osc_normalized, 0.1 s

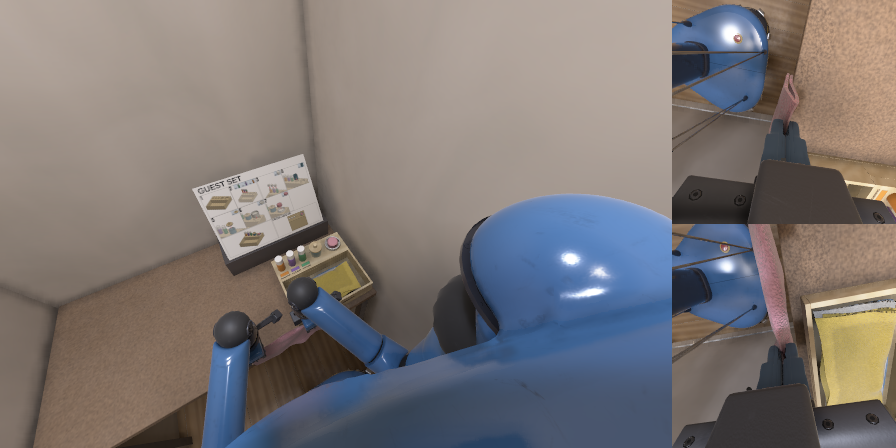R 332 -76 148, 0 1 -100, 100 1 0, 6. L 333 89 147, 0 0 -100, 100 1 0, 4. Base. Camera 97 -38 911, 55 -31 -78, -49 -87 0

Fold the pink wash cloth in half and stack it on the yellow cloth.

[0.002, -0.093, -0.005, 0.000, 0.000, 0.000, 0.85, 0.003, -0.092, -0.004, 0.000, 0.000, 0.000, 0.96, 0.000, 0.000, 0.000]
